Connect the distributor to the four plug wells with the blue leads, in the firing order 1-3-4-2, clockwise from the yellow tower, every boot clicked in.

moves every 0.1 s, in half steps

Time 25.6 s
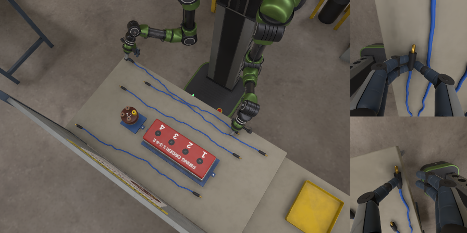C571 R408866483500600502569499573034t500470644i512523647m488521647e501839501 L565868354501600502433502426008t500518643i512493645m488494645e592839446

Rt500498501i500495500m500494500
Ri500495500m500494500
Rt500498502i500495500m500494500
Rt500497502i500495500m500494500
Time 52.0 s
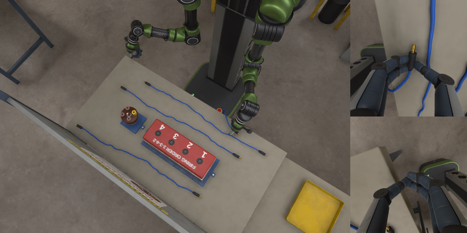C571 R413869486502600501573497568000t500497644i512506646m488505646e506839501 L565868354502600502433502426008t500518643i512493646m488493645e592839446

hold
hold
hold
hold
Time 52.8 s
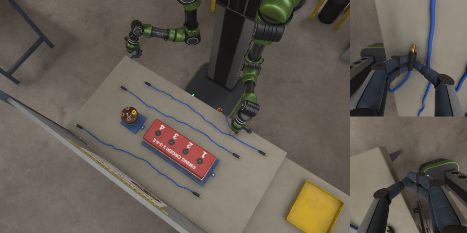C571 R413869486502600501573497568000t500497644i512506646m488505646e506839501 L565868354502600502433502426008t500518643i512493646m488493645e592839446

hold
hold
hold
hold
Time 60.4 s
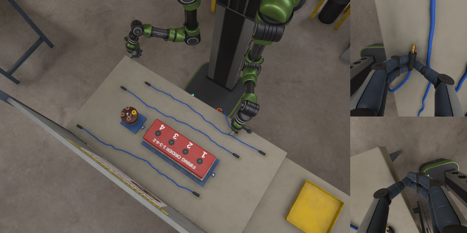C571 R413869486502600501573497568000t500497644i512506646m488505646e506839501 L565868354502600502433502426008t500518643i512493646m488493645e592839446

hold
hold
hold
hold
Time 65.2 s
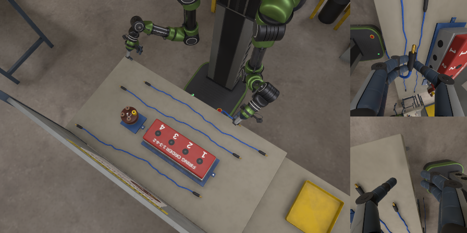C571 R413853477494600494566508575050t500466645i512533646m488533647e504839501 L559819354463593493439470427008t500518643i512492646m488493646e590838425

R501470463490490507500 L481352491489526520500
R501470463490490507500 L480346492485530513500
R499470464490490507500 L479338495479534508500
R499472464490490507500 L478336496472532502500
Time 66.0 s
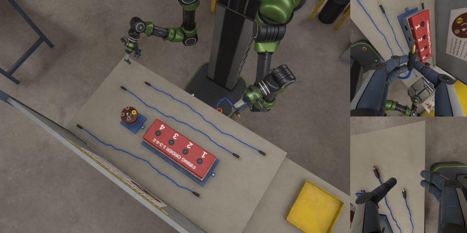C571 R413844464487598484557520580050t500466645i512533646m488533647e501839501 L551767350454586479423449462008t500518643i512492646m488493646e591814373

R502478469492498506500 L468350479443506499500
R502478469492498506500 L466348483441502503500
R501480470492500506500 L465346488440500506500
R502480469492500506500 L463340499438500510500
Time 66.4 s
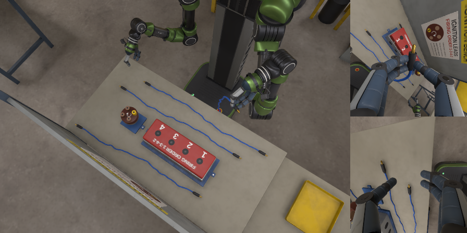C571 R413840459484597480556525579050t500466645i512533646m488533647e501839501 L545742346453575453422440482008t500518643i512492646m488493646e584795358

R502480469492500506500 L463334509438500510500
R502480469490500507500 L464332525438500512500
R502480469490500507500 L466330539439500514500
R502480472492500506500 L469330554440500516500
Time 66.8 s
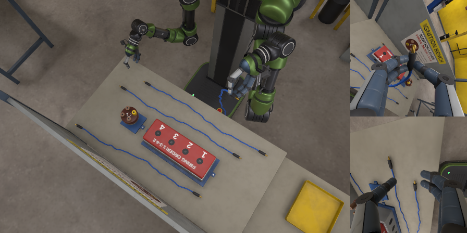C571 R413837453481595476555531578050t500466645i512533646m488533647e501839501 L539715348450552431425434505008t500518643i512492646m488493646e574775349

R502478472492500506500 L475330565441502517500
R501478470491500504500 L481334577442502519500
R502478469489500505500 L487338582445502522500
R502480469491500504500 L485344572455502522500
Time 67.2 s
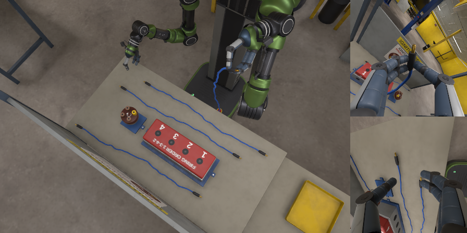C571 R413834448478593471554536576050t500466645i512533646m488533647e500839501 L535686358445522419432432528008t500518643i512492646m488493646e562753348

R504480470491500504500 L481350553467502519500
R503482473492500503500 L474362528480504514500
R501484474493500505500 L467374509488504511500
R504486478495500503500 L461396491493504507500
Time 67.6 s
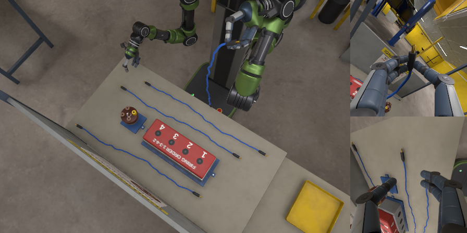C571 R413831443476591467553541574050t500466645i512533646m488533647e499839501 L531662365442505418439431539008t500518643i512492646m488493646e550736352

R503488480495498503500 L457416477496504505500
R504490485 L451438466498504504500
R504492488 L447454457500504503500
R503494490 L444466449500504503500
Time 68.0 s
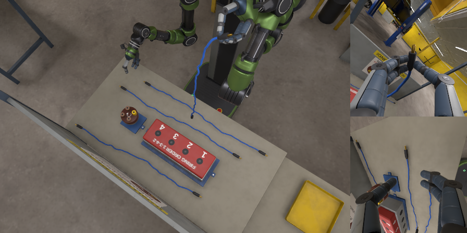C571 R413829440475590465552543574050t500466645i512533646m488533647e499839501 L523650360440503420441430541008t500518643i512492646m488493646e543733357

R504494492 L442474446501504502500
R503496493 L441476444
R503496493 L442478446500502503500
R503496493 L442478446
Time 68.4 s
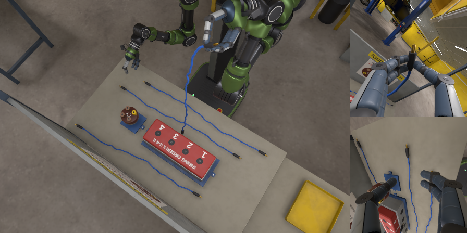C571 R414829438475590465552543574050t500466645i512533646m488533647e498839500 L513646350439503421442430542008t500518643i512492646m488493646e539736359

R504494492 L442478446t500471485m500524486
R504494492 L441478444
R504494492 L441478444498498501500
R503496493 L441478444
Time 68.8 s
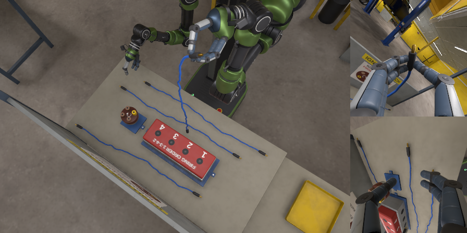C571 R414828437475590465552543574050t500466645i512533646m488533647e497839500 L502643340439503421443430542008t500518643i512492646m488493646e535737361

R501496492 L442476446497496502500
R501496492 L443476447
R504496492 L444478449497496502500
R505496494 L449480453497496500500
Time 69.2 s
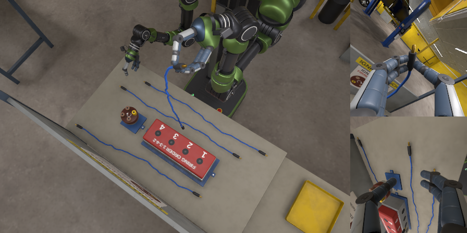C571 R414828435475590465552543574050t500466645i512533646m488533647e497839499 L492639331440501420442430542008t500518643i512492646m488493646e532736364

R504496495 L456482458497496500500
R502496496 L467484467497496500500
R503496498 L475488476
L484492484
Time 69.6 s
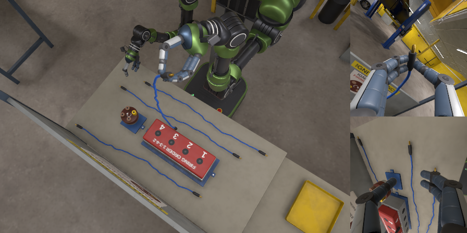C571 R414827434475590465552543574050t500466645i512533646m488533647e496839499 L485637324442501418441431541008t500518643i512492646m488493646e530734365

hold
L499496498
hold
hold
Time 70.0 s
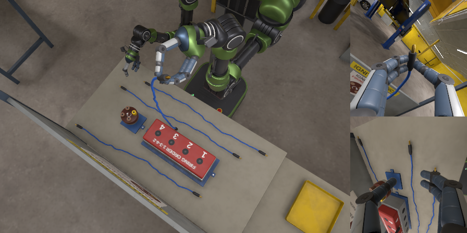C571 R415827434475590465552543574050t500466645i512533646m488533647e496839499 L484636323442501418441431541008t500518643i512492646m488493646e530734366

hold
hold
hold
hold
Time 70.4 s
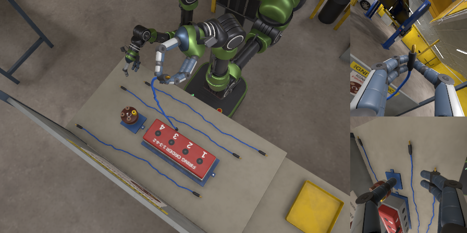C571 R415827434475590465552543574050t500466645i512533646m488533647e496839499 L484636323442500418441431541008t500518643i512492646m488493646e530734366

hold
L505498504
hold
hold
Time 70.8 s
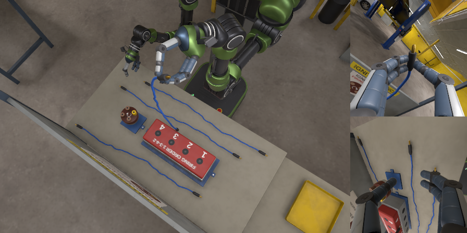C571 R415827434475590465552543574050t500466645i512533646m488533647e496839499 L484636323442500418441431541008t500518643i512492646m488493646e530734366

L504498502
hold
hold
hold
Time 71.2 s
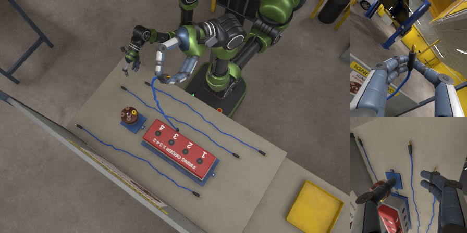C571 R415827434475590465552543574050t500466645i512533646m488533647e496839499 L484636323442500418441431541008t500518643i512492646m488493646e530734366

hold
hold
hold
hold
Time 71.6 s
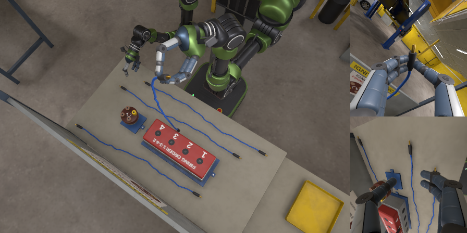C571 R415827434475590465552543574050t500466645i512533646m488533647e496839499 L484636323442500418441431541008t500518643i512492646m488493646e530734366

hold
hold
hold
hold
hold
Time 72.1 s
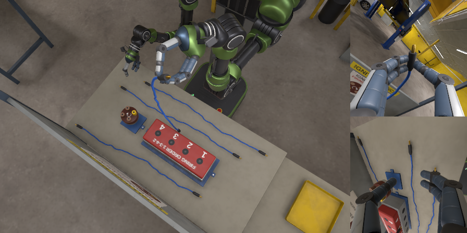C571 R415827434475590465552543574050t500466645i512533646m488533647e496839499 L484636323442500418441431541008t500518643i512492646m488493646e530734366

hold
R502500499
R503500498497500500500 L504496502
R507500493494500499500 L504494502
R512502486489498498500 L504490502
R519504479484498499500 L504488502
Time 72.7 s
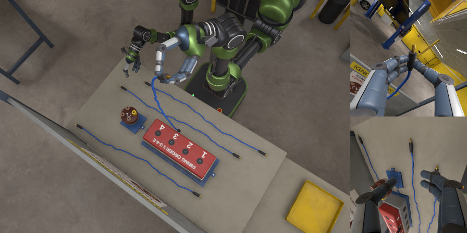C571 R415827432476589462552545573050t500466645i512533646m488533647e497839499 L484636323442501418441431541008t500518643i512492646m488493646e530733366

R525506473479496498500 L504486502
R533506464472496498500 L504486502
R543508453465496495500 L504488502
R552510441455496492500 L501490502
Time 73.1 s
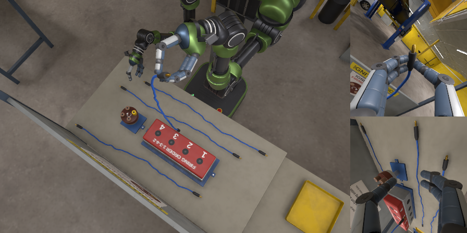C571 R421829425478582448551556566050t500466645i512533646m488533647e503839503 L484634323442501418441431541008t500518643i512492646m488493646e530731366

R562510432448496488500
R570512426441496486500
R575510422438496482500
R578510423437498481500 L504498502
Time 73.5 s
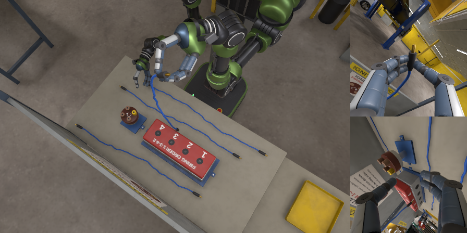C571 R432830412486563423555569547050t500466645i512533646m488533647e514838511 L484633323442500418441431541008t500518643i512492646m488493646e530731366

R581508423438500475500
R583508424442506470500 Lt500472486i500525485m500525485
R584504425446508465500
R588502423448510461500 L502498503
